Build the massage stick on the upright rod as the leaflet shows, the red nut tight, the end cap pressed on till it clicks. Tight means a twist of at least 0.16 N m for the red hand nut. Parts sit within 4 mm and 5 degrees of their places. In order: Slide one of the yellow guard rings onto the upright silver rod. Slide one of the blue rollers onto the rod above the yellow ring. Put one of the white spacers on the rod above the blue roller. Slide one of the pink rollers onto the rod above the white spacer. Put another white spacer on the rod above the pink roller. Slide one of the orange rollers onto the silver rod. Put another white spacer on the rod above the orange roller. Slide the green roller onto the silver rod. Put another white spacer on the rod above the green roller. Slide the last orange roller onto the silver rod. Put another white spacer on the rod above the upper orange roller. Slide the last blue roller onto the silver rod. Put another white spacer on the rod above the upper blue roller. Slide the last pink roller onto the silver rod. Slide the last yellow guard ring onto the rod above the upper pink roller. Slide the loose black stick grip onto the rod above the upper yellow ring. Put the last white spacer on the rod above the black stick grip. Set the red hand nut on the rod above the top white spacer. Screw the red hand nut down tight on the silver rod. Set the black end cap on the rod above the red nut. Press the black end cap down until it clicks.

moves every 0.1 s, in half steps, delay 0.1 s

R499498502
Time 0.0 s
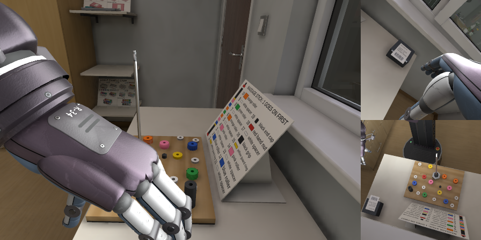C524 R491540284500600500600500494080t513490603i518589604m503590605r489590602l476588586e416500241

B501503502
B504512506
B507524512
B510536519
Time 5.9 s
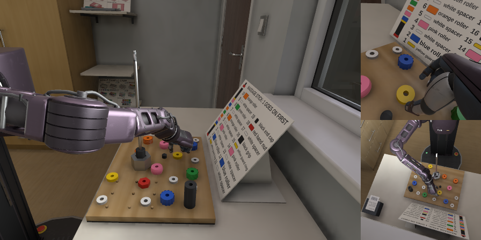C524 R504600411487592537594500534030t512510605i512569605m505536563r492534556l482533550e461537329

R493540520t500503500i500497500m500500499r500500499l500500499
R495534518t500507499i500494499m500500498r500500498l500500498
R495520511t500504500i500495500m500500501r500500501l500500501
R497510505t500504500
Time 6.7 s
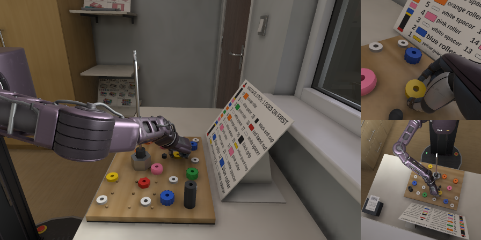C524 R503608415487592537594500534019t513517604i513561605m505536562r492534555l482533550e462543333

Rt500508499i501493499m500500497
R497490500i501492499m500500497r500500498l500500498
R497472500r500500498
R500444500500498500500m500500497r500500498l500500498e500456490
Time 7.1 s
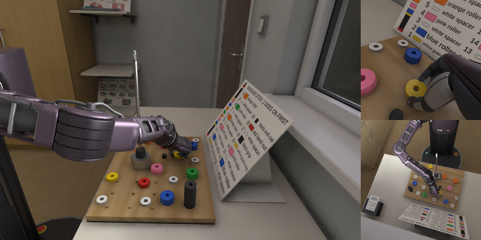C524 R503607415487592537594500534017t513518604i513561605m505537558r492534552l482533547e462543333

R502414497
R505394493500496500500r500501498l500501498
R505384493500496500500m500501498e492424484
R506380492502494501500e487424484
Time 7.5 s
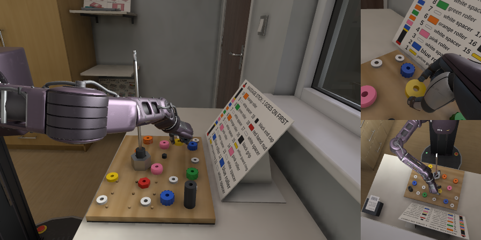C524 R504590414486592537594500535017t513518604i513561605m506537555r492534550l482534545e461533330

R504378491502494501500e484432481
R501380488502494501500r500501499l500501499e484444484
R499380487500494500500e481448482
R495380482500494500500e479452481
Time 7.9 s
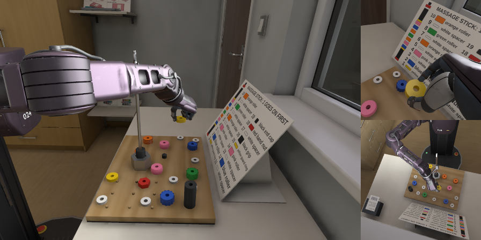C524 R505567412484591537592500539018t513518604i513561605m505538554r492535549l482535544e459520327

R489380480500494500500e478456479
R479384478500494500500e476458478
R467386477500494500500e473456479
R455392480498492499500
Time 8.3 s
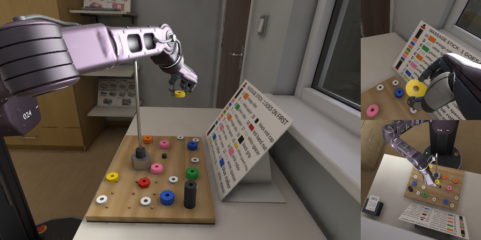C524 R502544407483591537591500542018t513518604i513561605m505538554r492535548l482535544e455511323

R446392486498492499500
R438398488497492500500
R429406482497492500500
R425420471497492500500e461466468
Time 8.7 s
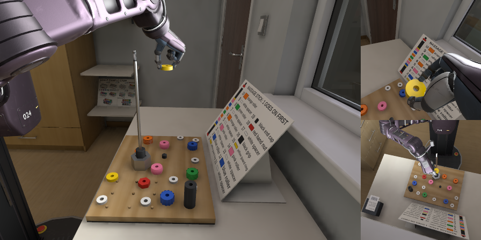C524 R492523404481592535588500547018t513518604i513561605m505538554r492535548l482535544e449502320

R423436463
R433452463
R448470470
R468484482500498500500
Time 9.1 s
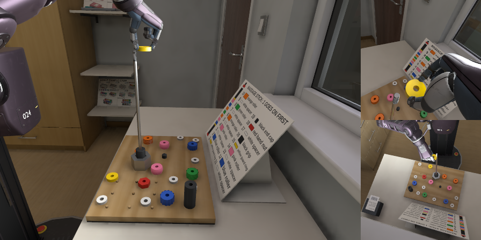C524 R478511396481592534587500549018t513518604i513561605m505538554r492535548l482535544e442497313

R486494492
R496498499
hold
hold
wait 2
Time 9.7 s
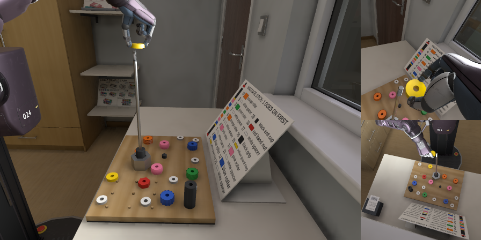C524 R475510394481592534587500550018t513518604i513561605m505538554r492535548l482535544e440497310

R499500504
hold
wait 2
R488500516
R479502529
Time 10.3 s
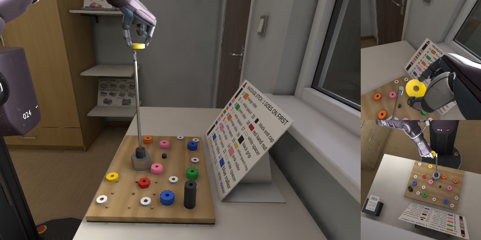C524 R475510395480592534587500550018t513518604i513561605m505538554r492535548l482535544e440497311

R477506533
R484510523
R491516513
R497522505
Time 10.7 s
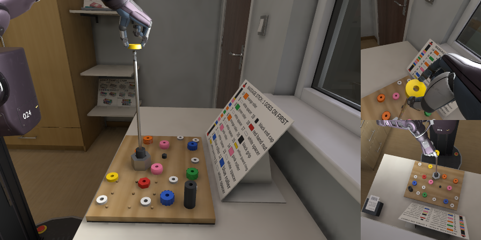C524 R472511400481592534587500550018t513518604i513561605m505538554r492535548l482535544e440496313

R499538502e498510489
R499558502
R499584502
R499602502
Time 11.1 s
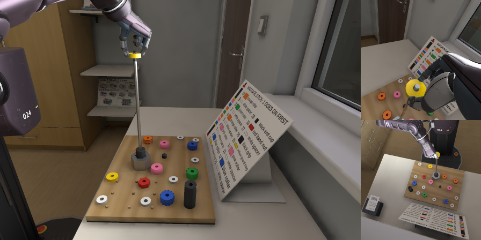C524 R472519400481592534587500550018t513518604i513561605m505538554r492535548l482535544e441498311

R499614502
R498614503e510540485
R496614502
R497612500
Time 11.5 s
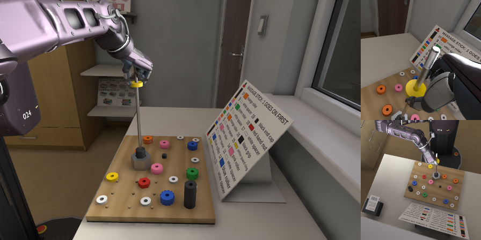C524 R472540400481592534587500550018t513518604i513561605m505538554r492535548l482535544e443506308

R499614502
R499614502
R499614502e519556501
R499612502e518558505
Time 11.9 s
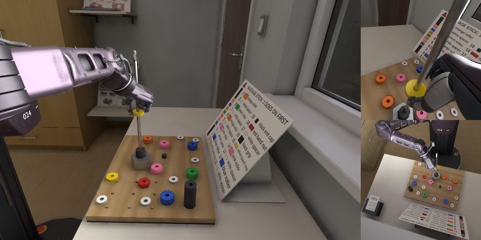C524 R472562400480592534587500550018t513518604i513561605m505538554r492535548l482535544e447516307

R499606502e515556503
R497596500e512558504
R499574502e509546504
R499550502t500506499i500494499
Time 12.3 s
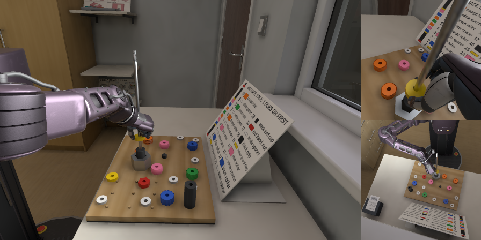C524 R472583400480592534587500550018t513518604i513561605m505538554r492535548l482535544e450527308

R499528502t500502500i500498500
R499512502t500499500i500501500
R499504502t500497500i500503500
Rt500495500i500505500
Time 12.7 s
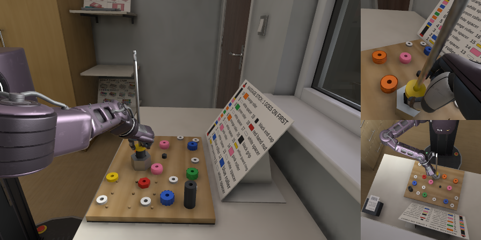C524 R472591400480592534587500550019t513518605i512562606m505538554r492535548l482535544e451532309

Rt500493500i500506500m500499504r500499502l500500501
Rt500495500m500499506r500498503l501498503
Ri500502500m500499506r500499505l500499503
R502496497m500500505
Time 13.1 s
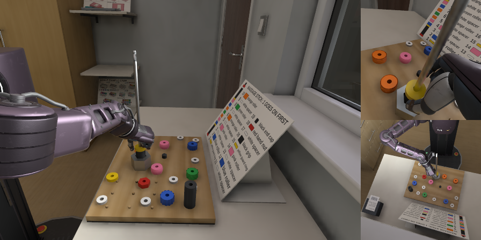C524 R472591400480592534587500550028t512512605i512567606m506537557r492534550l482535545e451532309

R509490484r500500503l500499502
R517486466500504500500t500497500i500503500l501499503
R526486445502514501500r500500502
R529492435502526501500t500497500m500500501
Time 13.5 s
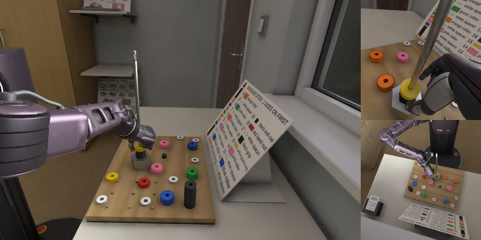C524 R474589397481592534587500549029t512510605i512568606m505536562r492534554l482533548e449531306

R526498435502534501500l500500501
R519502442502538501500
R516506450503540500500
R513508453503540500500e475510480
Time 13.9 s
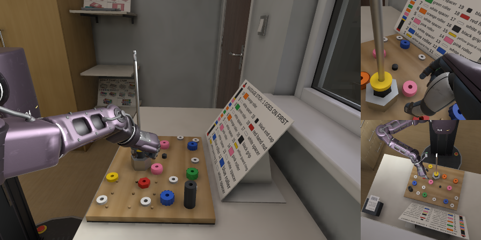C524 R479589385487591539595500531033t512508605i512571606m505536562r492534555l482533550e441532298

R511508456503540500500
R512508459502540501500
R511510464502540501500
R515512464503540500500
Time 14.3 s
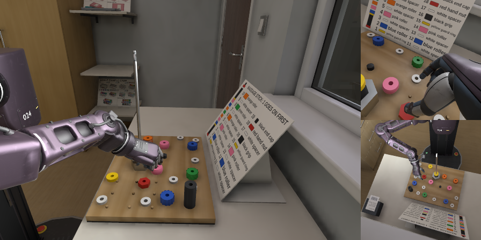C524 R482590376498590543600500504033t512508605i512571606m505536563r492534555l482533550e437535294

R515512464503542500500
R517512466503540500500
R516512467501540498500
R517514466501540498500
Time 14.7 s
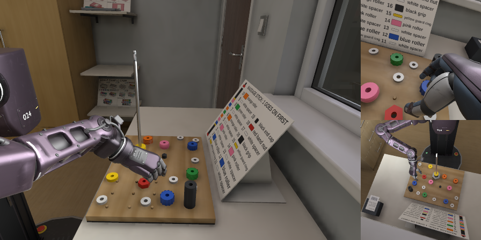C524 R486593368510590543597501476033t512508605i512571606m505536563r492534555l482533550e435537293

R516516467501542498500
R518516468501540498500
R517516473501536498500e512506511
R515518476501532498500
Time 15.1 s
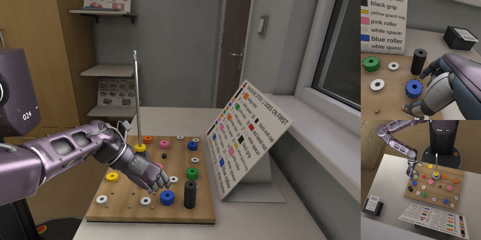C524 R490595361523589540587500451033t512508605i512571606m505536563r492534555l482533550e437540294

R513518485501524498500
R510516493500516500500
R505508496500508500500
R500502500
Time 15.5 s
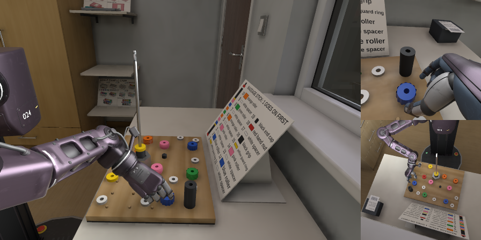C524 R493599358530588536577500436033t512508605i512571606m505536563r492534555l482533550e439541296

hold
hold
R505516511t500501500
R510532517t501506500i501495500m500500499r500500499l500500499
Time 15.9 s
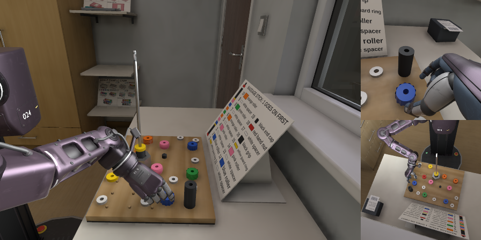C524 R493600357530588536576500435033t512508605i512571606m505536563r492534555l482533550e439542296

R513538519t500502500i500498500m499500500r499500500l500500501
R511530515t500505500i500496500m500500499l500501500
R506520509t500504500i500496500m500500501r500500501l500500501
R501510506i500495500
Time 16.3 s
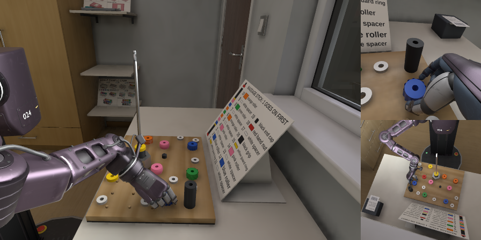C524 R495606360530588536576500435027t513512605i512567606m505536562r491534555l482533550e442545300

Rt500504500i500495500
Rt500504500i500494500
Rt499500500i500498500
Rt500504499i501494499m500500499r500500499l500500499
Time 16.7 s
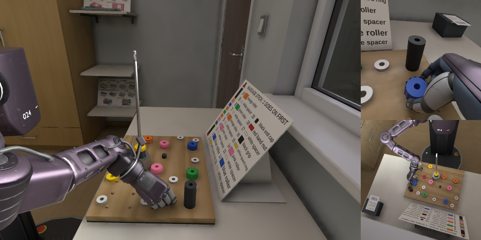C524 R495607361530588536576500435022t513515605i512563606m505536563r492534556l482533550e443546301

Rt500509498i501490498m500500497r500500497l500500498
R499490502t501513497i501488497l501500498
R498472503500498500500t501513498m500500497l501500498
R490446507500490500500t501513498i501487497m500500497r500500498l501501498e490470486
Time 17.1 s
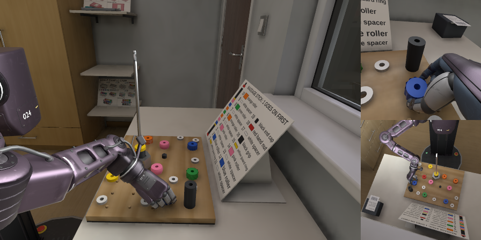C524 R496606361530588536576500436021t513515604i513561605m505536560r492534553l482533549e443546301

R478420514501480498500r500500498e480456473
R468402521501470498500m500500497r500500498l500500498
R463394525501464498500
R462390527501460498500t501513498m500500497r500500498l500500498
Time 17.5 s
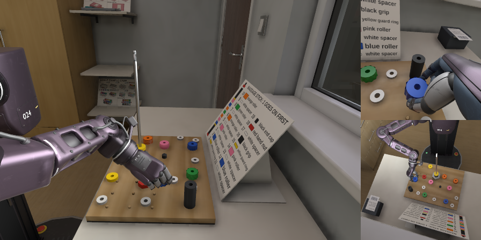C524 R491590364525588541585500447021t513515604i512561605m505537557r492534551l483533546e440539297

R465388529501460498500
R472388529500460500500
R483386534499460502500m500501498r500501498l500501498e486454492
R491388537499458502500e493450500
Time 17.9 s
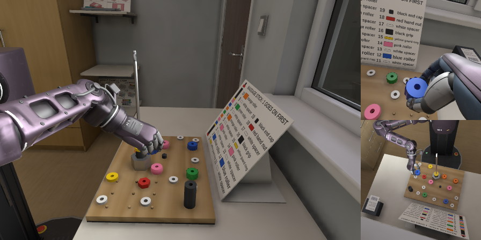C524 R485569369514588546596500472021t513515604i512561605m505537555r492534550l482533545e434531292

R495392538500458500500e498452506
R494396540500458500500
R492398539500460500500r499501499l500501499
R490400539499460502500
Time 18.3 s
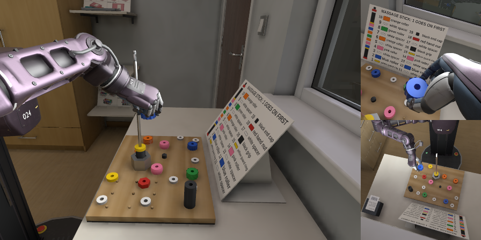C524 R483548376500588548600500499021t513515604i512561605m505538553r492535548l482534543e433521293

R490402539499460502500
R487400542500458500500
R486400544500458500500
R482404546500460500500
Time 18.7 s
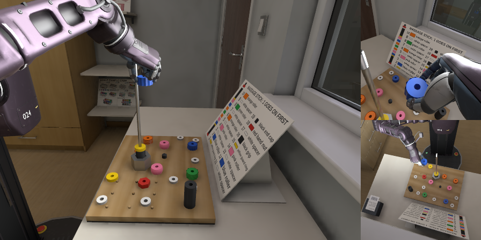C524 R481528384487588546596500527021t513515604i512561605m505538553r491536547l482535543e437514298

R481408548500464500500e524456546
R480424545500470500500e519460543
R481448538498480499500
R486472527
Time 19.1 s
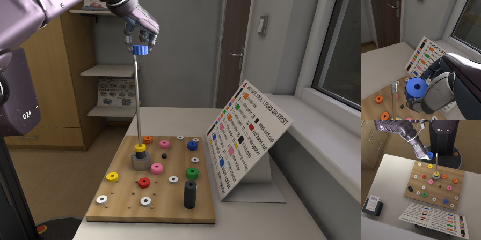C524 R477512392477588541588501548021t513515604i512561605m505538553r491536547l482535543e442506307

hold
R498496503
R499500502503500500500
R499500502
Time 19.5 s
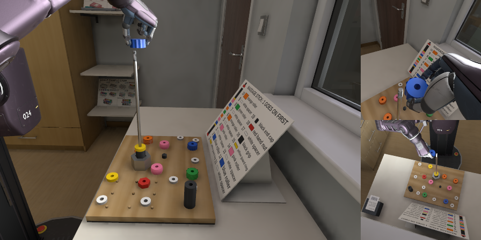C524 R476509394477588540587500550021t513515604i512561605m505538553r491536547l482535543e443503310

R499500502500500500500
hold
hold
R488500516
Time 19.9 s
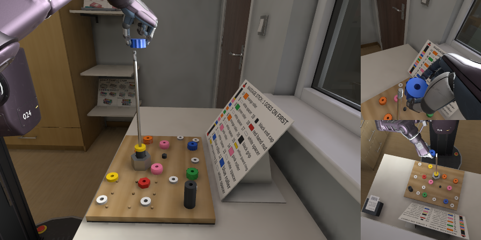C524 R476509394477588541587500550021t513515604i512561605m505538553r491536547l482535543e443504310

R480502532
R476506537
R481510531
R488514516
